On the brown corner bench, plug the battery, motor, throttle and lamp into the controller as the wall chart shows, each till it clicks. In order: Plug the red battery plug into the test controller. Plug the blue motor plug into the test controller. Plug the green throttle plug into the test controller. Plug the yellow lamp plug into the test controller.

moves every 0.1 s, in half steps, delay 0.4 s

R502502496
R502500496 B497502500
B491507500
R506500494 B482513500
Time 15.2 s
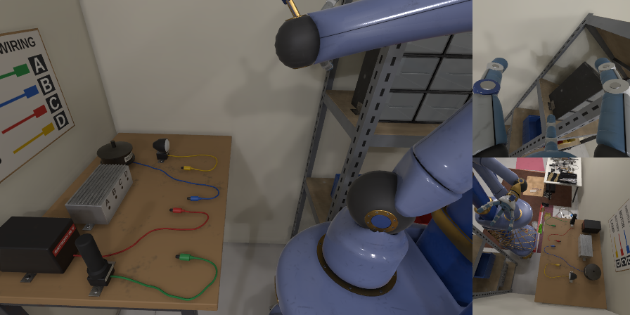C533 R550516415535507593593487466142t500418647i571541647m429541647e601496317

B474519500
B469523499
B467524499
B468524501
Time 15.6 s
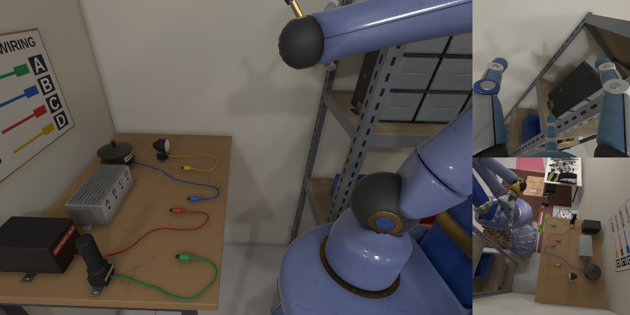C533 R552516414536508593593487466142t500418647i571541647m429541647e603496316

B472522502
B480516500
B489508499
hold
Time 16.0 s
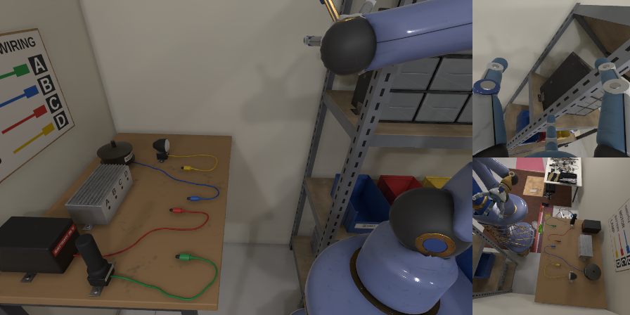C533 R567515402536507593593488465142t500418647i571541647m429541647e614496308

hold
hold
hold
hold
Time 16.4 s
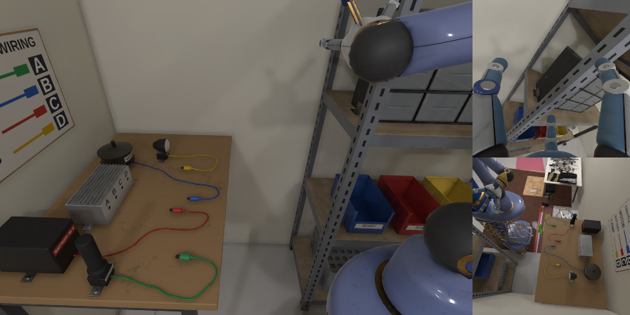C533 R573516398536507593593487465142t500418647i571541647m429541647e620495302

hold
R488516507t500503500i497498500m503498500
R478526513t500509500i492496500m507496500
R479522512t500512500i490494500m510494500
Rt500510500i491495500m509495500
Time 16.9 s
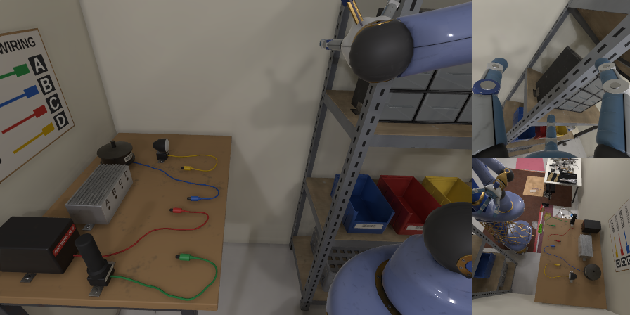C533 R573516398536507593593487465142t500418647i571541647m429541647e620495302

Rt500507500i491495500m509495500
Rt500506500i491495500m509495500
Rt500505500i491495500m509495500
Rt500506500i491495500m509495500
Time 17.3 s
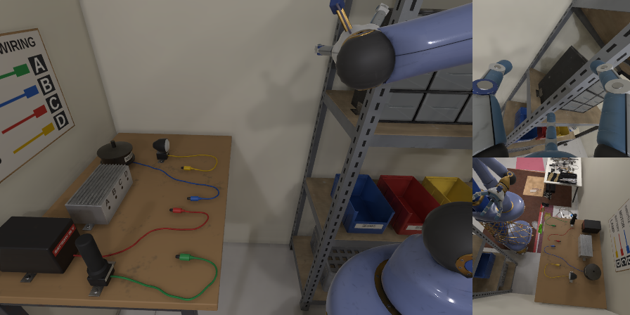C533 R569519400536507593593487465130t500427647i563536647m437537647e616493304

R500504500t500507500i491494500m509495500
Rt500508500i491494500m509495500
Rt500508500i490494500m510494500
Rt500508500i490494500m510494500
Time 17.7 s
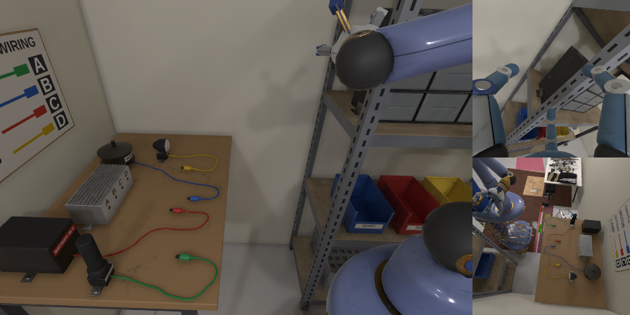C533 R570519400536507593593487465107t500436647i552530647m448530647e616493304

Rt500508500i489494500m510494500
Rt500508500i489494500m511494500
Rt500511500i489494500m511494500
R495508503498498501500t500512499i488494499m511493499
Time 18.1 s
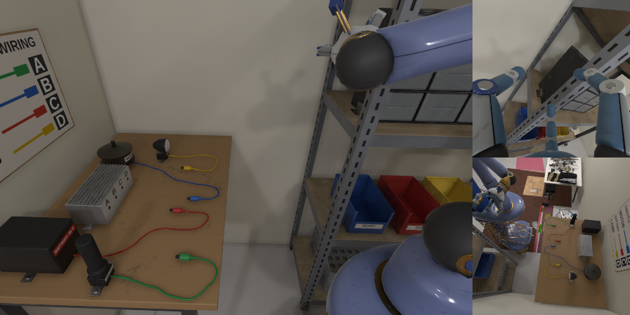C533 R570520400536507593593487465084t500445647i541523647m459524647e616493304

R484520512495494503500t500513499i493496499m510494499
R467540522489490504500t500513500i495497500m505497500
R450560533483484506500t500512500i496498500m504498500
R434580538476478510500t500503500i498499500m502499500
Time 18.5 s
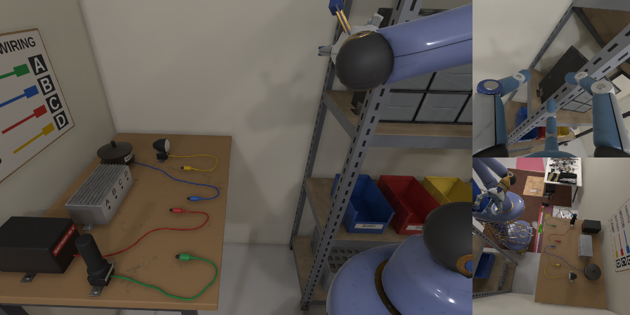C533 R570520400536507593593487465057t500456647i528516647m471517647e616493304

R419600540470474516500t500506497i489493495m511493495
R408618537463472520500t500502500i499499500m501500500
R399634530459470525500t500504499i496497498m504498498
R393646520457470529500t500512496i486492493m514492493
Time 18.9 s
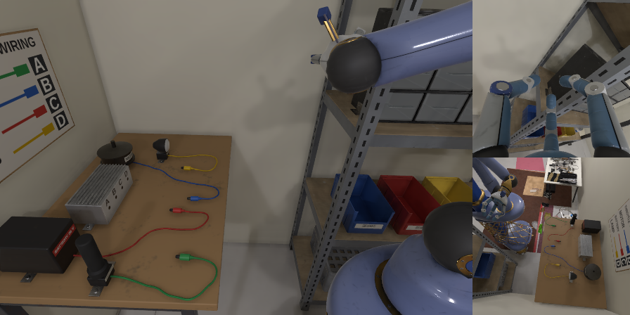C533 R563527404529515594595488473033t500473647i520512647m480512647e611492307

R393652508451472532500t500502501i503502502m497502502
R393650497449476535500t500503499i498499499m502499499
R397644485448478538500t500495503i510506504m490506504e410512533
R404632476449482540500e405520525
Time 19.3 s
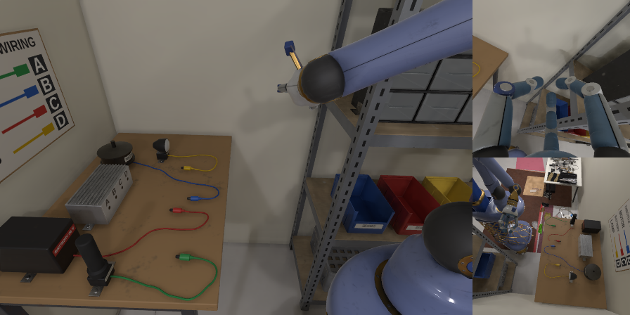C533 R544551412509540591600497492023t500477646i515509645m485509645e599490314

R409616469451484539500e405526517
R420600469454486540500e406532515
R425582468458488539500e407538509
R433568466459490536500e412542504
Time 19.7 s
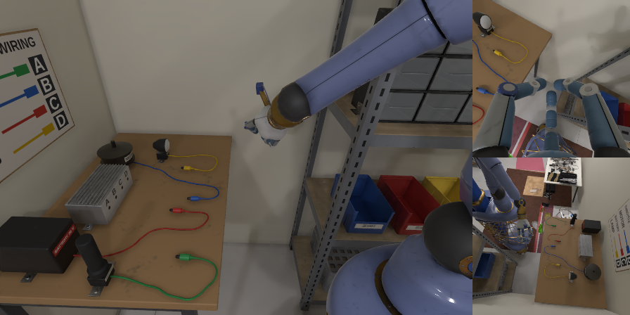C533 R521582412482567572598520505015t500482645i512507644m488507644e579491323

R441550468464490533500e418546500
R449532470467490531500e425546496
R455518471473490528500e434544491
R460510473475490524500e443544490
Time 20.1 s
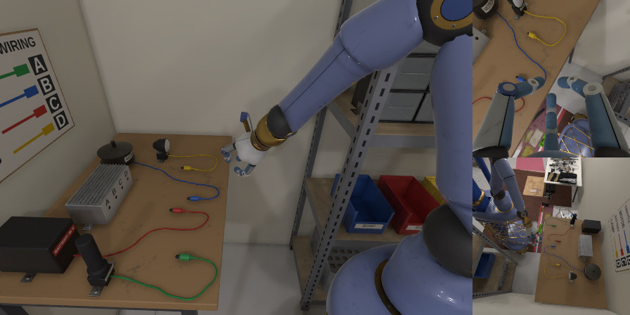C533 R503603406457577547588547503026t500479647i518510646m482511646e558498326

R466506474480490521500e452540489
R473500479484490516500e462534490
R481498481487492513500e472528491
R487500487492494510500e480520494
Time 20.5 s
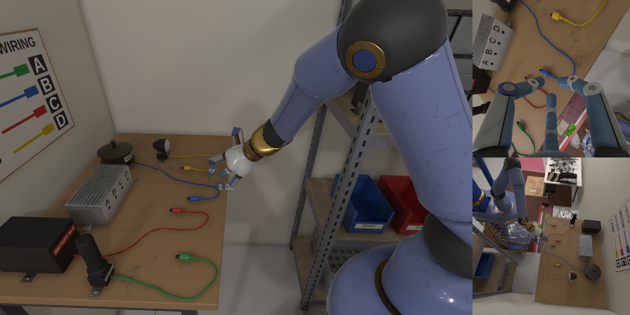C533 R491610399438574526576565495026t500479647i518510646m482511646e542508325

R493500492494496506500e489510497
hold
R499502498
hold
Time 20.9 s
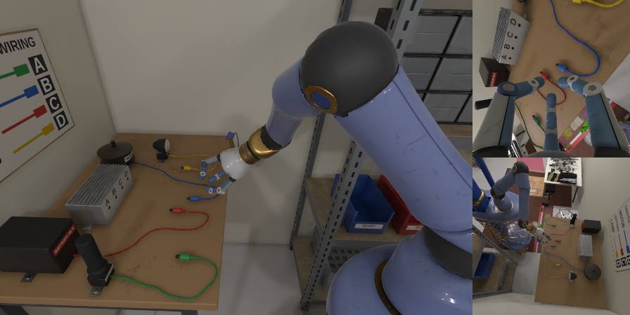C533 R485609394429569514569572492026t500479647i518510646m482511646e533516323

hold
R478510490500498504500
R453522480502496508500
R439542472502496511500
R441558472502494511500e461550498
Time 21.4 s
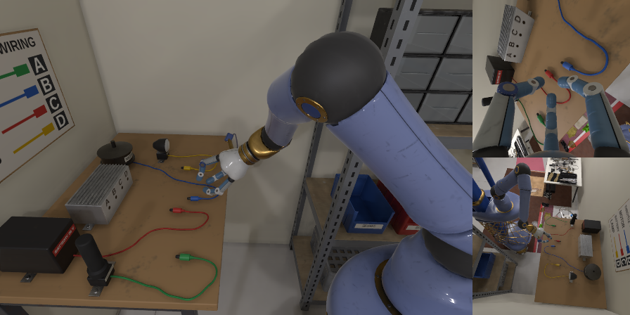C533 R484609392426567510566574491026t500479647i518510646m482511646e531517323

R461558482502496511500e464550503
R480548491501498509500e474538507
R493532497
R497520499
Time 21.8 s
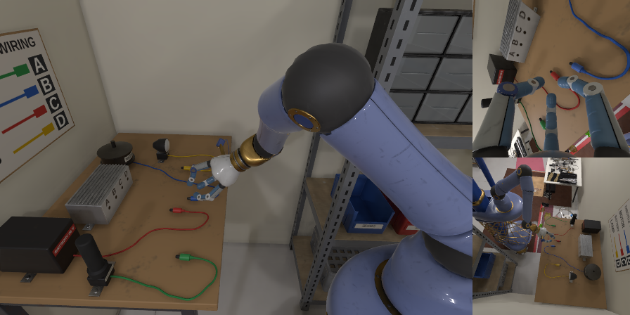C533 R475613389423564508563577493026t500479647i518510646m482511646e528521322

R500510500501498502500
hold
hold
hold
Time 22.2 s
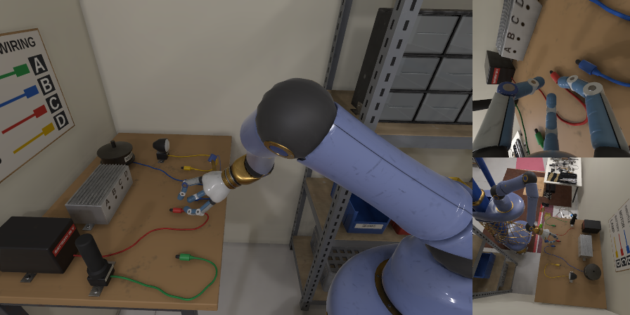C533 R469622386420559507559581495026t500479647i518510646m482511646e521530323

R485510502
R472518503
R467526504
R472528503500498500500t500503500i498499501m501499501
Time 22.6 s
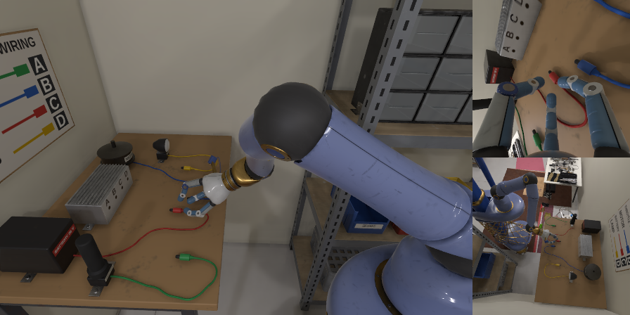C533 R469623386419559507559581496026t500479647i518510646m482511646e521531324

R480524502t500505500i497498501m503498501
R495516503t500505500i496498500m504497500
R501510502t500502500i497498499m503498499
R502510499t500505498i493496497m507496497
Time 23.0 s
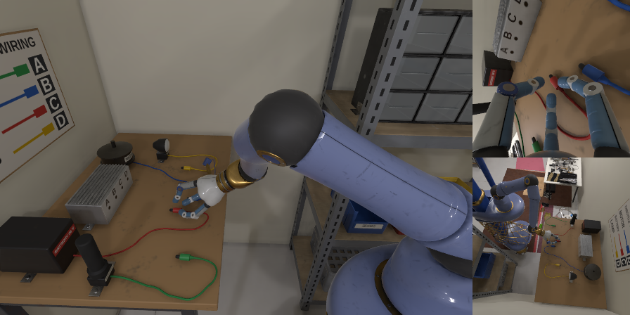C533 R465626387419559506559581496026t500479647i518510646m482511646e519534324

Rt500508496i489495494m511495494
R499506498t500509496i488495494m512495494
hold
Rt500503498
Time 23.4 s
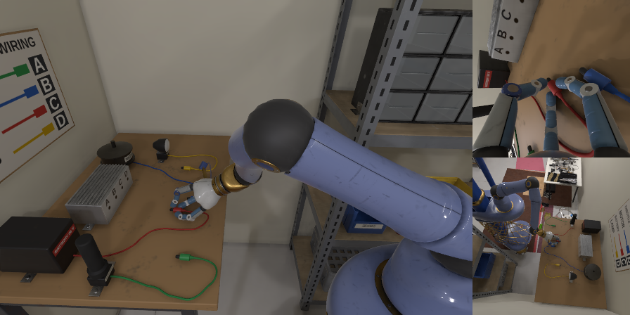C533 R462630387419559506559581496018t500484647i515508647m485508647e518537326

R500496500
R500486500
R500480500t500503499
R500480500t500502499e508484490
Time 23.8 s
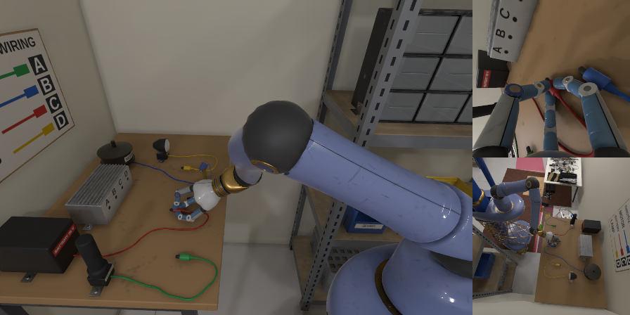C533 R462630387419559506559581496010t500490644i513505645m486505645e518538326

Ri488497495
hold
hold
R490488506m512497495
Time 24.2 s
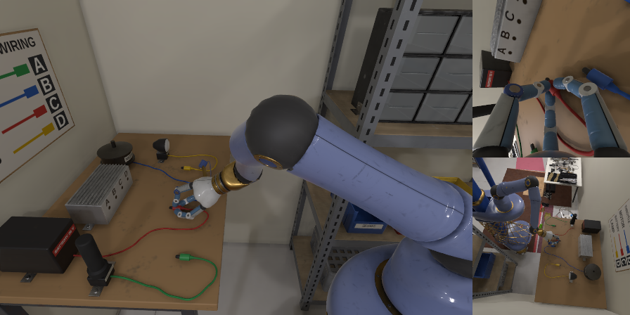C533 R462627387419559506559581496010t500490644i513505645m486505645e519535325

R477474512
R458466523500498500500
R441468533500496500500
R427478542e493518523
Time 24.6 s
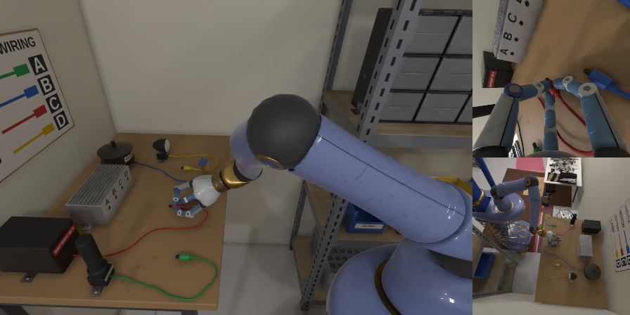C533 R462626387419559506559581496010t500490644i513505645m486505645e519535324

R420488541500498500500e488534526
R414498540500496500500e486544532
R415508537e485552537
R425514527500498500500e486550532
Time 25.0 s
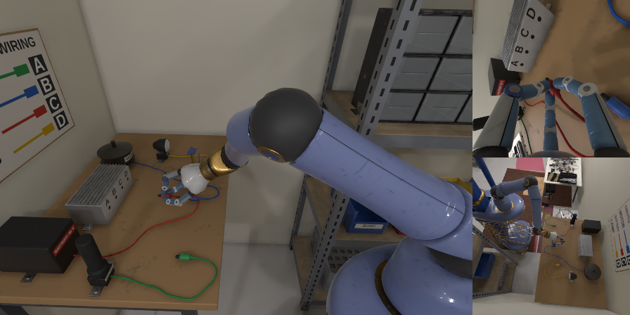C533 R454620392419559504559581497010t500490644i513505645m486505645e520534327

R438518517m512498494
R457516510501500502500
R470514504t500502500i487498494
R482510501501500502500
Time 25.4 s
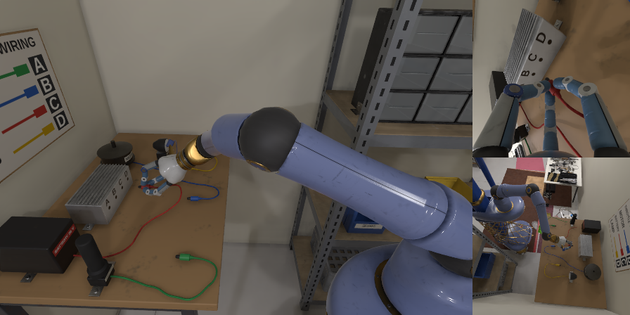C533 R437619400420560502560580498010t500490644i513505645m486505645e517543334

R491508501
R496504500
hold
hold
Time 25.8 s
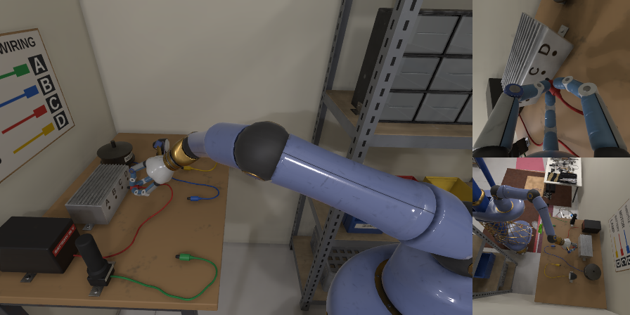C533 R426622403420560501560580499010t500490644i513505646m487505645e515551338

hold
R499502498
R497502499501502502500
R493502500500504504500
R491502501500506504500
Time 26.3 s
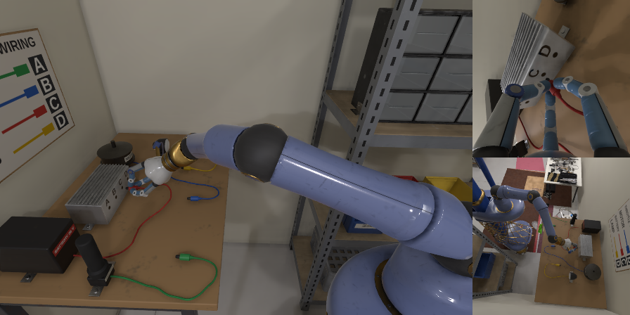C533 R425622403420560501560580499010t500490644i513505646m487506645e515552339

R489502502500504504500
R488500500499502503500
R488500500t500501499
R488502500
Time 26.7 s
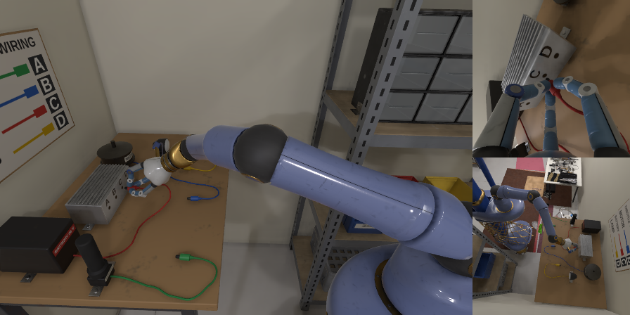C533 R424622403419558503558581499010t500490644i513505646m487506645e515552339

R489502502
R488502500
R487502498i487498494
R490502499m512497495
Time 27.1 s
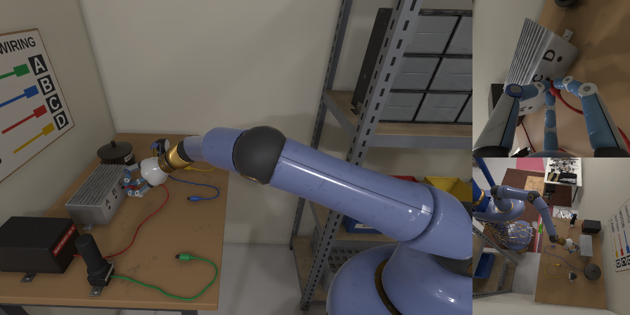C533 R422622403418557504557582497010t500490644i513505646m487506645e515553339

hold
hold
hold
R497502499500498500500i492498496m507498497
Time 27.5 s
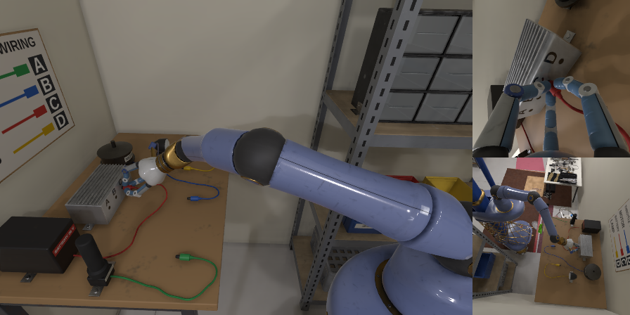C533 R421622403418557504557582497010t500491643i513506646m487507645e515554340

R497502499501496502500i498500500m501500500
R500502500500496507500t500499500i501500500m499500500
R502504499499498510500t500498500i501501500m499501500
R504506500500500516500t500497500i501501499m499501499
R506508499500500519500t500497501i501501500m498501500
R506510499501500521500t500498500i501501500m498501500e499508505
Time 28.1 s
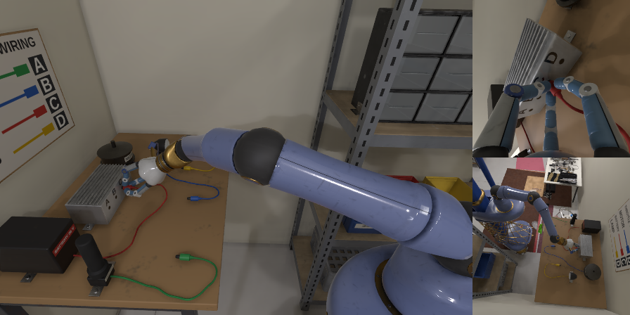C533 R421622403418557503557582498011t500491643i514506646m486507645e515555340

R505510501500500519500i501501500m499500500e498512501
R504510500500500516500m501500500
R503510501500500512500t500497503i498501501m500501502
Rt500498503i496500501m502500501
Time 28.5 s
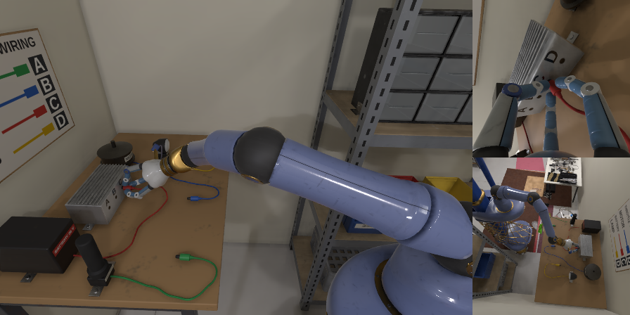C533 R421622403413548502548588499016t500488644i516507646m485508645e515555341

R500506500t500495502m503499501
Ri495498500m504498500
Ri495497499m504498500
Ri499500499m504498500
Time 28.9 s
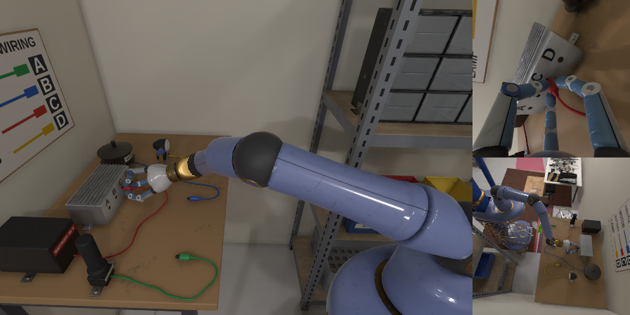C533 R422623403408539502539592499017t500487644i517508646m484508645e515558342

Rt500501500i498499499m501499499
R500502500t500507497i489494494m509495494
Rt500514493i480488488m518490488
Rt500521488i472484479m527485480
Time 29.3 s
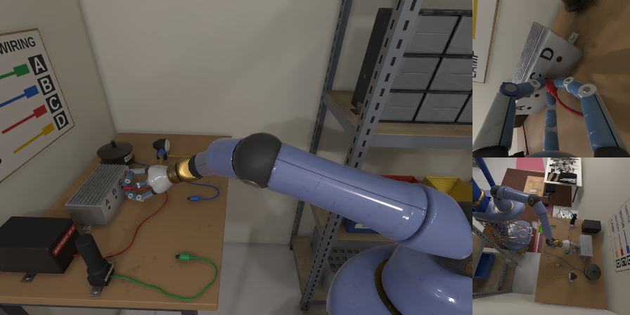C533 R422624403407538502538593499016t500481646i513507647m487507647e515558342

Rt500522487i471484477m528485478
R502500499t500522487
hold
R497500499
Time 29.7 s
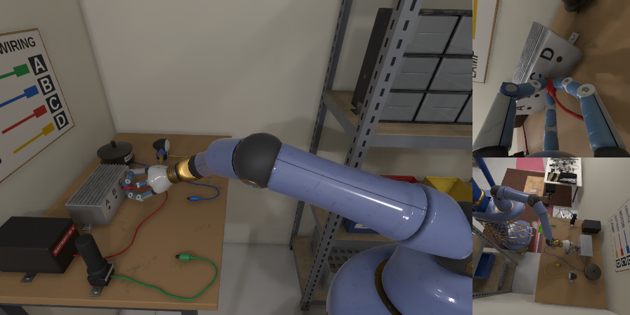C533 R422624403407537502537593499011t500484645i511506646m489505645e515558342

R496500500
R490500499
R486500499
R480500498
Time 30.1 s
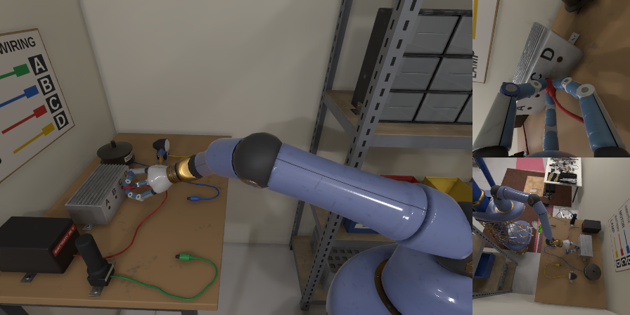C533 R422624403407538502538593499010t500484645i510505646m490505645e515558342

R476502498
R473502498
R472502496
hold
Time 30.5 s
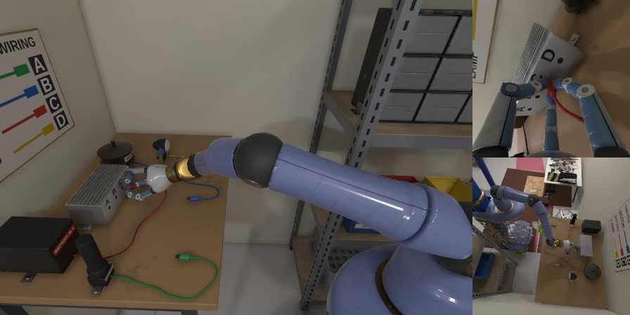C533 R421624403408538502538593499010t500485644i510506646m490506645e515558342

hold
hold
R493502497
R506502499t500514492i478485484m522487485
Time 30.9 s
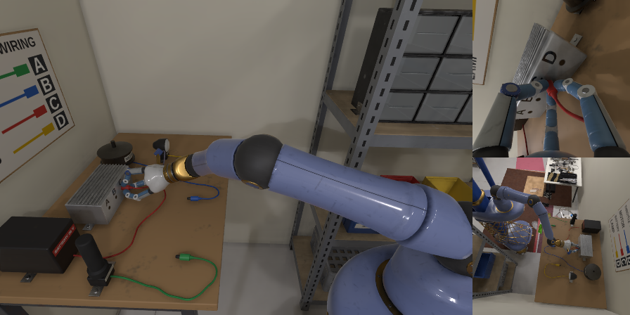C533 R419624403408538502538592499010t500487643i510508645m489507645e515559343

R508502498t500505498i492495496m508495496
R506500499t500500499i500501500m500501500
R505500497t500500499i500502500m500502500
R506500499t500500499i500502499m499502499
R506502499t500499499i500501499m499501499
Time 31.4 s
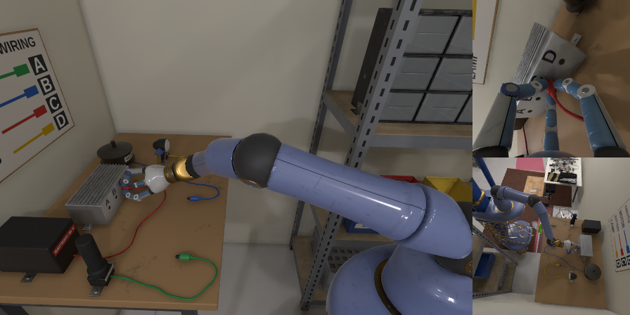C533 R420624403407538502538593499011t500485644i510507646m489506645e515558343

R504502500
hold
hold
hold
